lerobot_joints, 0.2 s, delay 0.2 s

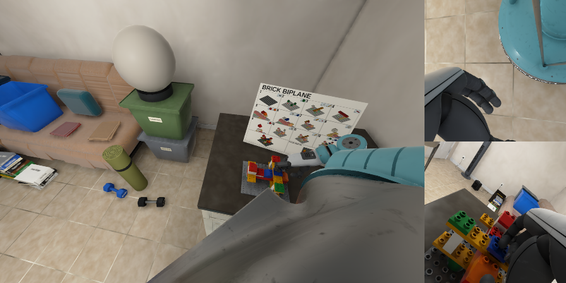R joints -48 28 54 111 104 -82 -77, 161 -434 985, 11 23 -97, 69 68 24, 27, tips 17 18 106, 16 76 107, 6 44 74. L joints -17 5 -3 29 0 -16 3, -75 280 553, -69 6 -72, -73 -3 69, 52, tips 15 -13 124, 21 -80 125, 4 -80 125. Torso joints 439. Base. Head -34 49. Camera 96 -44 1493, 54 -37 -75, -57 -82 0
{"right_j1.pos": -48.2, "right_j2.pos": 27.7, "right_j3.pos": 54.2, "right_j4.pos": 111.4, "right_j5.pos": 103.6, "right_j6.pos": -82.1, "right_j7.pos": -76.9, "right_grip.pos": 28, "right_thumb_x.pos": 16.5, "right_thumb_y.pos": 17.7, "right_thumb_z.pos": 106.3, "right_index_x.pos": 16.2, "right_index_y.pos": 76.0, "right_index_z.pos": 106.7, "right_middle_x.pos": 6.3, "right_middle_y.pos": 43.7, "right_middle_z.pos": 73.9, "left_j1.pos": -16.6, "left_j2.pos": 4.7, "left_j3.pos": -2.7, "left_j4.pos": 28.7, "left_j5.pos": -0.2, "left_j6.pos": -16.0, "left_j7.pos": 3.0, "left_grip.pos": 54, "left_thumb_x.pos": 15.4, "left_thumb_y.pos": -13.4, "left_thumb_z.pos": 124.0, "left_index_x.pos": 21.1, "left_index_y.pos": -80.0, "left_index_z.pos": 125.1, "left_middle_x.pos": 4.2, "left_middle_y.pos": -80.5, "left_middle_z.pos": 124.8, "t1.pos": 438.7, "forward.pos": 0.0, "left.pos": 0.0, "turn_left.pos": 0.0, "pan.pos": -34.5, "tilt.pos": 48.6}

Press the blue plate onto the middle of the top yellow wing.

{"right_j1.pos": -47.2, "right_j2.pos": 27.5, "right_j3.pos": 52.1, "right_j4.pos": 109.6, "right_j5.pos": 102.2, "right_j6.pos": -81.3, "right_j7.pos": -78.4, "right_grip.pos": 28, "right_thumb_x.pos": 16.8, "right_thumb_y.pos": 17.5, "right_thumb_z.pos": 106.2, "right_index_x.pos": 16.0, "right_index_y.pos": 76.4, "right_index_z.pos": 107.2, "right_middle_x.pos": 6.3, "right_middle_y.pos": 43.8, "right_middle_z.pos": 74.1, "left_j1.pos": -16.8, "left_j2.pos": 4.6, "left_j3.pos": -2.5, "left_j4.pos": 29.3, "left_j5.pos": -0.5, "left_j6.pos": -16.3, "left_j7.pos": 3.2, "left_grip.pos": 54, "left_thumb_x.pos": 14.8, "left_thumb_y.pos": -13.2, "left_thumb_z.pos": 123.7, "left_index_x.pos": 21.1, "left_index_y.pos": -80.2, "left_index_z.pos": 125.1, "left_middle_x.pos": 4.3, "left_middle_y.pos": -80.6, "left_middle_z.pos": 124.8, "t1.pos": 438.5, "forward.pos": -0.3, "left.pos": 0.0, "turn_left.pos": 0.0, "pan.pos": -34.5, "tilt.pos": 48.6}
